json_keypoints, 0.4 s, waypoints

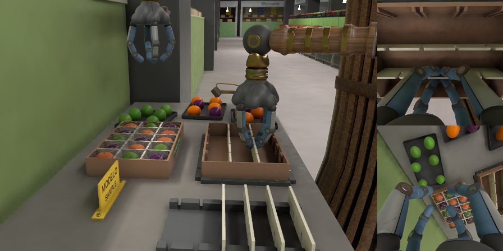R 666 -248 1079, 0 0 -100, 0 100 0, 56, tips 0 -38 179, 38 0 179, 0 38 179, -38 0 179. L 447 107 865, 0 1 -100, 39 -92 -1, 8, tips 0 14 178, 12 1 178, -1 -14 178, -14 -1 178. Camera 891 965 1195, -27 -92 -28, -96 28 0
{"right": {"points": [665.9, -248.3, 1199.2, 665.6, -286.2, 1079.2, 665.7, -210.2, 1079.3], "thumb": [0.0, -37.9, 178.9], "index": [37.7, 0.0, 178.7], "middle": [0.0, 37.7, 178.7], "ring": [-37.7, 0.0, 178.7]}, "left": {"points": [446.6, 106.4, 985.5, 452.3, 94.4, 865.4, 441.4, 120.1, 865.6], "thumb": [0.0, 13.6, 178.1], "index": [12.3, 1.3, 178.5], "middle": [-1.0, -13.9, 177.8], "ring": [-13.7, -0.9, 178.0]}}

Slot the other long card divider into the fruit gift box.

{"right": {"points": [665.9, -247.8, 1199.4, 665.5, -285.8, 1079.4, 665.6, -209.8, 1079.4], "thumb": [0.0, -37.4, 178.8], "index": [38.0, 0.0, 178.5], "middle": [0.0, 38.0, 178.5], "ring": [-38.0, 0.0, 178.5]}, "left": {"points": [447.1, 106.4, 984.8, 454.2, 90.5, 864.6, 439.3, 124.6, 864.9], "thumb": [0.0, 20.2, 178.2], "index": [19.6, 0.8, 178.5], "middle": [-0.5, -19.9, 177.8], "ring": [-19.5, -0.2, 178.2]}}
